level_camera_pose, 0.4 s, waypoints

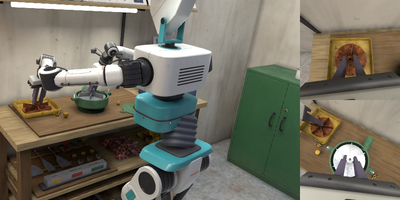R -249 577 1659, -35 92 17, 48 2 88, 27. L -516 648 1563, -27 93 26, 69 -1 72, 27. Base. Camera 708, 4 34 94, 99 -12 0
R438644665465592517548502588027 L371662641473593526569499572027 B500500500

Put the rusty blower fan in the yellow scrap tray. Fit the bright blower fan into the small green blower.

R438644665465592517548502588000 L371662641473593526569499572000
